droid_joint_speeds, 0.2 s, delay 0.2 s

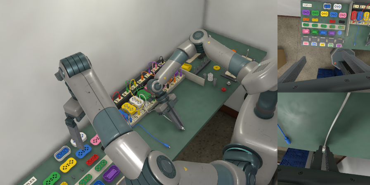R joints 93 33 -113 105 -54 78 -109, 416 -127 30, -62 12 -77, -19 -98 0, 11. L joints 154 42 -127 78 -49 110 -151, 524 379 522, 0 0 -100, 0 -100 0, 128. Torso joints 616. Base. Camera 68 801 1264, 38 -60 -70, -88 -48 -7

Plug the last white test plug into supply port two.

[0.45, -0.13, 0.05, -0.07, -0.14, 0.03, 0.19, 1.00, 0.00, -0.02, 0.01, -0.05, 0.01, 0.03, -0.02, 0.00, -0.016, 0.000, 0.000, 0.00]
